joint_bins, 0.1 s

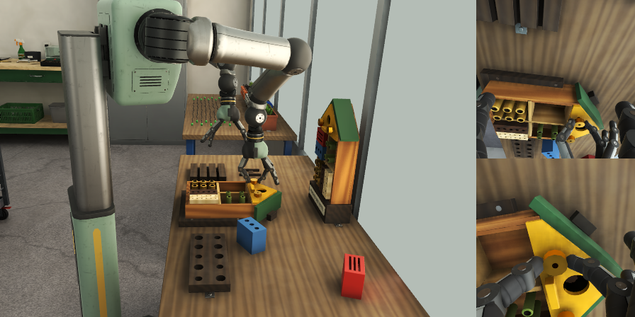R joints 86 5 -121 93 -60 -7 -158, 446 -7 98, 2 -2 -100, 91 -42 3, 22, tips 0 -21 145, 23 78 144, 0 18 146, -23 80 144. L joints 89 52 -112 115 -57 3 -47, 427 182 181, -9 -30 -95, 96 -29 0, 126, tips 0 76 145, 23 -102 130, 0 -74 147, -23 -102 129. Torso joints 903. Base. Camera -209 -1212 659, 41 85 -33, 90 -43 4

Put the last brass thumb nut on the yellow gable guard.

125 129 131 126 125 127 145 14 128 126 128 128 127 129 128 130 130 128 128 128 128 128 128 128 128 128 128 255 128 128 128 128 128 128 128 128 128 128 128 128 128 128 128 128
